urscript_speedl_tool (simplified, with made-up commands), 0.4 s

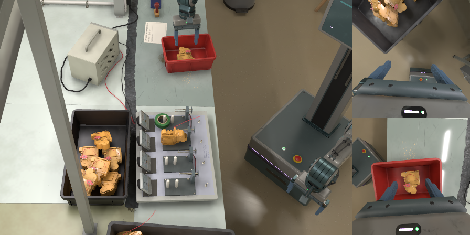R 121 1363 1407, 5 97 -25, -98 0 -18, 75. L 528 1393 675, 0 100 0, -72 0 69, 110. Camera 2240, 5 81 59, 100 -6 0

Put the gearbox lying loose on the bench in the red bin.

right: speedl(in_tool([0.007, 0.000, -0.023, 0.00, 0.00, 0.00]), a=5)
right: rq_move(81)
left: speedl(in_tool([0.000, 0.000, 0.000, 0.00, 0.00, 0.00]), a=5)
left: rq_move(0)
